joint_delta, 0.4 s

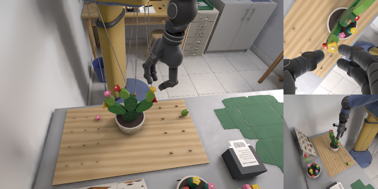R joints 111 9 111 124 53 9 -11, 365 -689 326, -12 -2 -99, -86 51 10, 24, tips 0 -24 176, 15 23 177, -15 23 178. Torso joints 893. Base. Camera 411 -1127 740, -15 65 -75, 96 28 4

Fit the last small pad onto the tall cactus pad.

R511488568488503463621502t500498500i500500501m500501500 B500500500
